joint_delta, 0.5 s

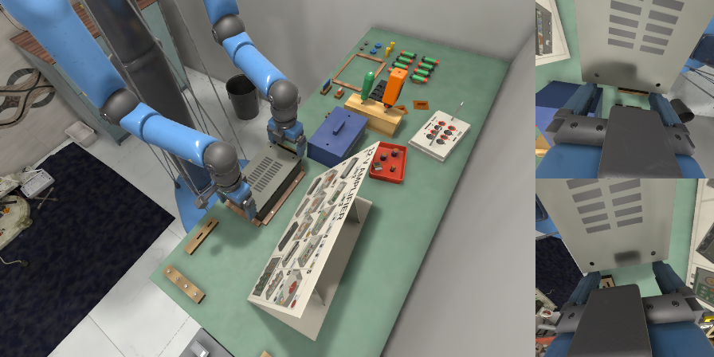R joints -5 0 92 -2 -92 -85, 438 -188 70, 0 -3 -100, 100 1 0, 94. L joints -24 6 86 -1 -93 -66, 436 67 71, -1 3 -100, -100 -1 1, 94. Torso joints 816. Base. Camera 785 -396 780, -39 39 -83, 80 59 -9

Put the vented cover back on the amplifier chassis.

R492503487515511513500 L493504487513520504500
